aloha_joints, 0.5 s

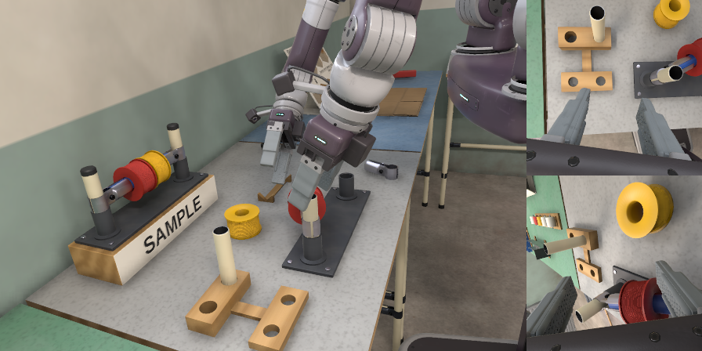R joints -16 56 14 86 -87 -40 -63, 516 90 134, 16 71 -69, -3 -70 -72, 94. L joints 36 32 0 129 74 23 49, 406 340 216, 39 -18 -90, -41 -91 1, 56. Torso joints 809. Base. Camera 341 853 476, 23 -88 -41, -97 -21 -10
[0.636, 0.561, -0.004, 2.247, 1.294, 0.401, 0.853, 0.60, -0.279, 0.978, 0.248, 1.493, -1.517, -0.690, -1.099, 1.00, 0.809, 0.000, 0.000, 0.000]

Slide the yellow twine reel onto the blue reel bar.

[0.636, 0.557, -0.009, 2.249, 1.283, 0.402, 0.865, 0.60, -0.281, 1.067, 0.403, 1.216, -1.242, -0.688, -2.236, 1.00, 0.807, 0.000, 0.000, 0.000]
